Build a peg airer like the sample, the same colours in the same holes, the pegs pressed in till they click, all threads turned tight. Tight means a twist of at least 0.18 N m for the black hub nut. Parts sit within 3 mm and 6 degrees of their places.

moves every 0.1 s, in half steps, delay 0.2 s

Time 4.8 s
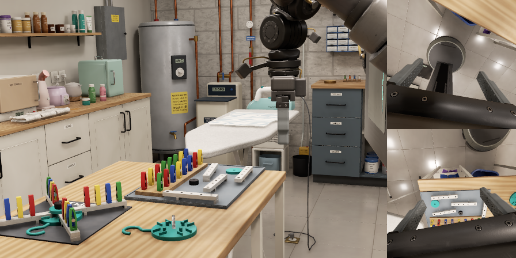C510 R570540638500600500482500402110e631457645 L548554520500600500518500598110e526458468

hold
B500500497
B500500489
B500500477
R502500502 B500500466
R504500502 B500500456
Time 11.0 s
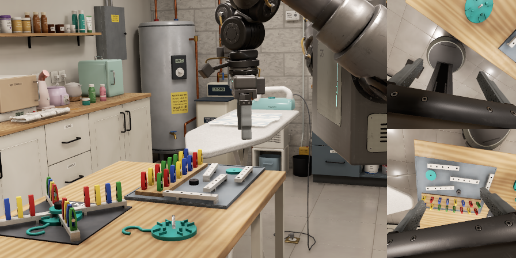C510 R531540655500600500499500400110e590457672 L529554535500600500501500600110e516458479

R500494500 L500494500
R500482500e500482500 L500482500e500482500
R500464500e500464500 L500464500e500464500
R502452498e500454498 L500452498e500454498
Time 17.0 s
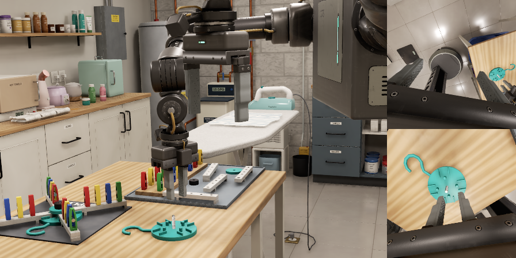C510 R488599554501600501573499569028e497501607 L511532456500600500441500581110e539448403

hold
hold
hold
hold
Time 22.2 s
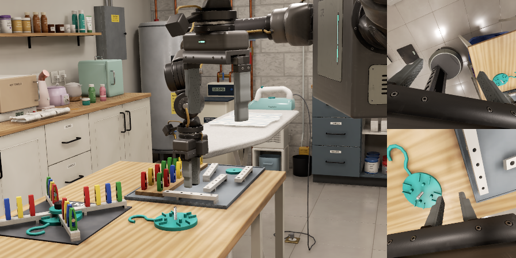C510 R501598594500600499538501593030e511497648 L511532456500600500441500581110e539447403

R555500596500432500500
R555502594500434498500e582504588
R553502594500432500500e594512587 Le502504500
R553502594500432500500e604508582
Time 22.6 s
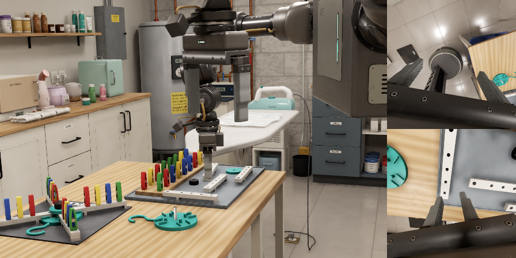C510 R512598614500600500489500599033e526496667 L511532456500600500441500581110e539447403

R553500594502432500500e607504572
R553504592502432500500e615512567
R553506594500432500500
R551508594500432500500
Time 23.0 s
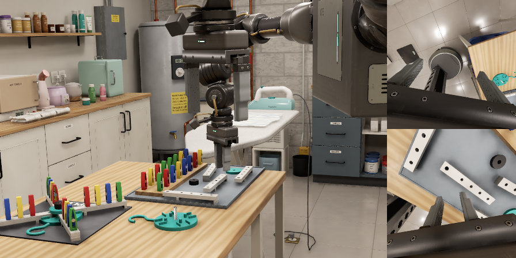C510 R522599632500600500448500585033e543497680 L511532456500600500441500581110e538447403

R551512594500432500500
R546518582502442500500
R536526563502460500500
R521522540502478500500
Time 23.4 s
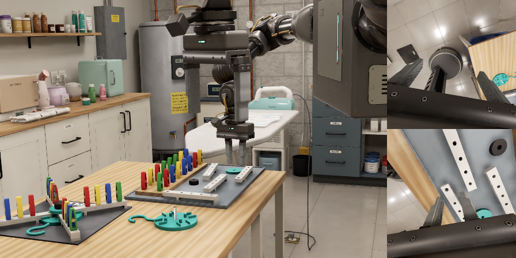C510 R535601654500600499411500545033e574499691 L511532456500600500441500581110e539447403

R509512519500490500500
hold
hold
hold
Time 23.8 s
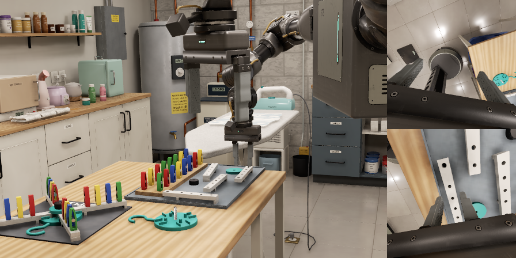C510 R539605662500600500405500531033e579499692 L511532456500600500441500581110e539447403

hold
hold
R498500498
hold
hold
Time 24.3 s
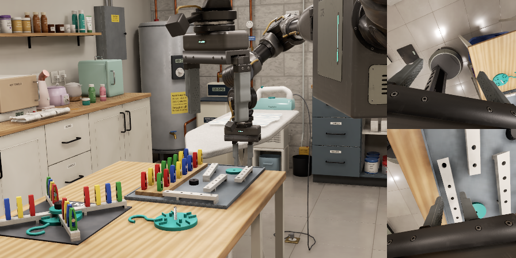C510 R539605662500600500405500532033e578499692 L511532456500600500441500581110e539447403

hold
R502514498
R502528498
R502532500
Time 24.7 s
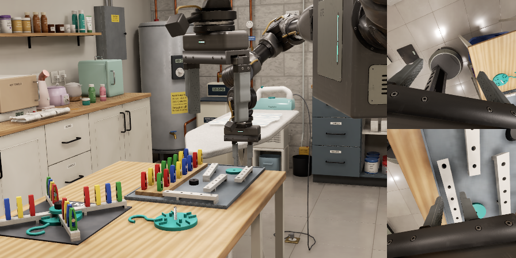C510 R539606661500600500405500532033e578500692 L511532456500600500441500581110e539447403

R500524500
R500518500500502500500
R500514498
hold
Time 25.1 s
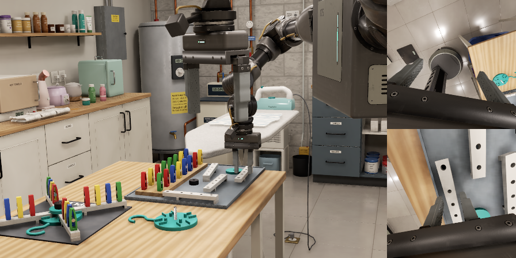C510 R539612661500600500405500532033e575501691 L511532456500600500441500581110e539447403

R500502500
hold
R500500500500500500467
hold
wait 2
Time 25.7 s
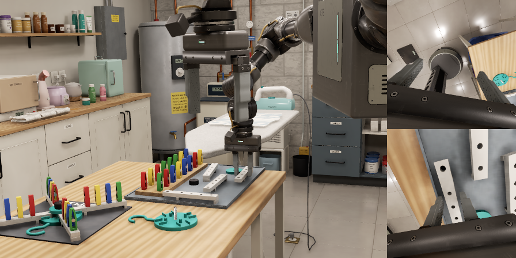C510 R539613661500600500405500532033e574502691 L511532456500600500441500581110e539447403

hold
hold
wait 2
R500480500
R498460498500498500500
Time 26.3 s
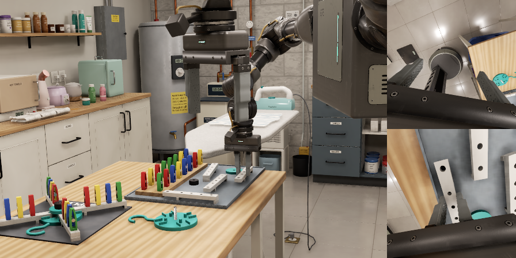C510 R539613661500600500405500532021e574502691 L511532456500600500441500581110e539447403

R483442481502492500500
R465436457502484500500
R447448436502478498500
R433464423502474498500
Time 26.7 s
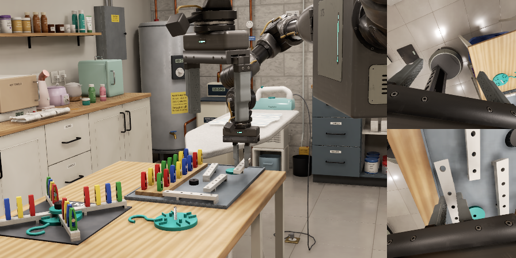C510 R535602657500600500404499527021e573499691 L511532457500600500441500581110e539447403

R426478414504472498500
R426486414502472498500
R426490414502472500500
R426494414502474502500
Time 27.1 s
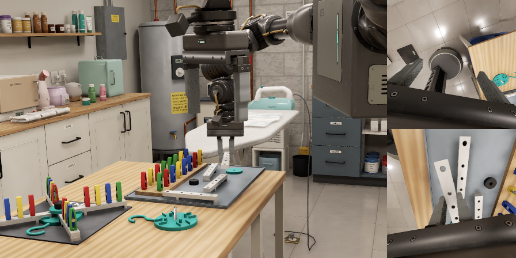C510 R522596642501600502400500509021e556499686 L511532456500600500441500581110e539447403

R426498412502472502500
R426498412502472500500e402498419
R426500412502472500500e410496415
R426504414502472500500e420498414
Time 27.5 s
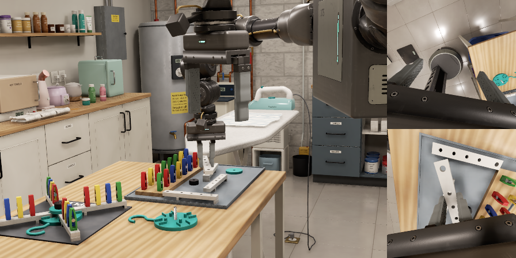C510 R507595623500600504401500489021e532499672 L511532456500600500441500581110e539447403

R426506414502474502500
R426510414502474502500
R426516414502472502500
R432526421502472502500
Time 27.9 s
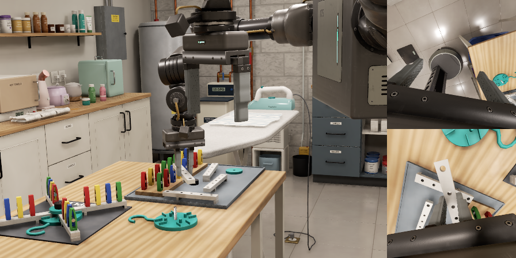C510 R489597603498600506406500467021e511499648 L511532456500600500441500581110e539448403

R448538440502480502500
R467546461502486502500
R485532483500492502500
hold
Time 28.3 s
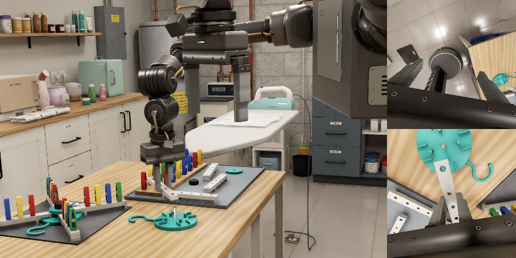C510 R477604589497600507412501452021e503505631 L511532456500600500441500581110e539448403

hold
hold
hold
hold
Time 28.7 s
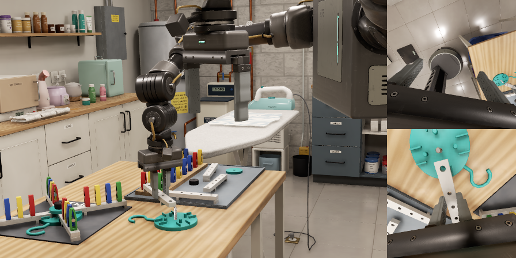C510 R477606588496600506413500451021e503506631 L511532456500600500441500581110e539448403

R500506502500502500500
R502514506500504500500
R502522504500504500500
R502526502
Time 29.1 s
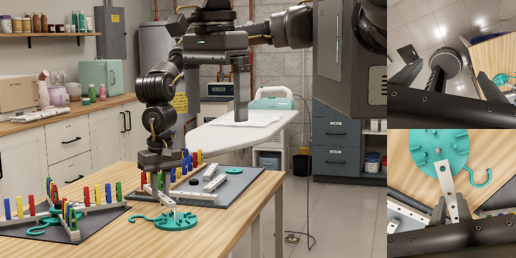C510 R477607589496600506412500452021e503506631 L511532456500600500441500581110e539448403

R500524500
R500520500
R500518500492500495500
R500514500486500493500
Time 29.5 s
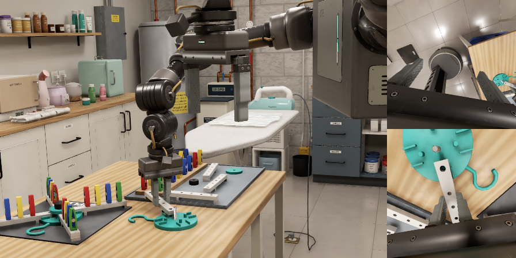C510 R477613589497600506412500453021e503510630 L511532456500600500441500581110e539448403

R500508502
hold
hold
R500498500500500500500
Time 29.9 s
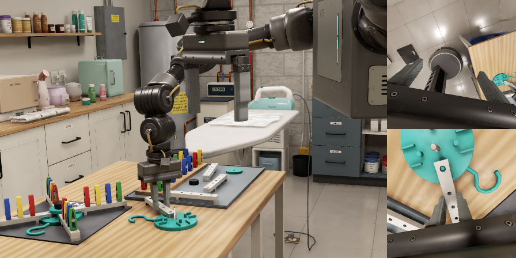C510 R477615589500600500412500453021e504512632 L511532457500600500441500581110e539448403

R500500500500500500512
R500500500
hold
hold
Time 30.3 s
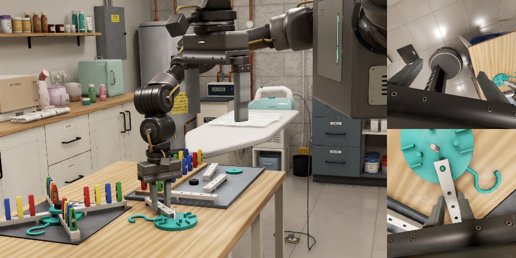C510 R477615589500600500412500453033e504512632 L511532456500600500441500581110e539448403

R500496500
R500478500
R504460504500502500500
R520456522500510500500
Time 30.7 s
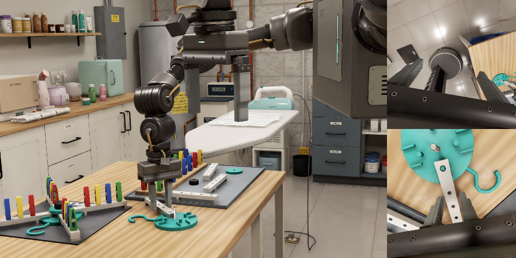C510 R477613589500600500412500453033e504511633 L511532456500600500441500581110e539448403

R537460543500520500500
R548474560500528500500
R551486568498534500505
R555494570500536498500
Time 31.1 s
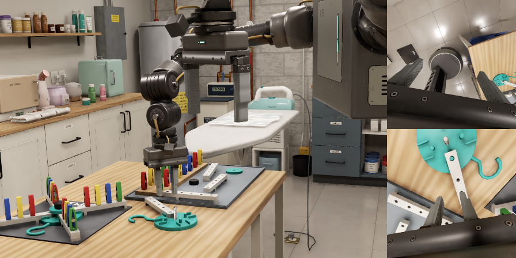C510 R483605597499600500406500465033e509506644 L511532456500600500441500581110e539448403

R555496570500536498500
R553498568500536500500e551494566
R555500568500536500500e555490566
R555500568500536500500e560496563
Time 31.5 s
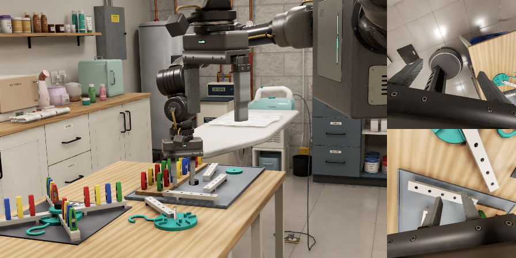C510 R495604612500600500400500491038e519505659 L511532456500600500441500581110e539447403

R555500568500536498500e564500561
R555500570500536498500e568496559
R553502568500534500500
R548504560500530500500
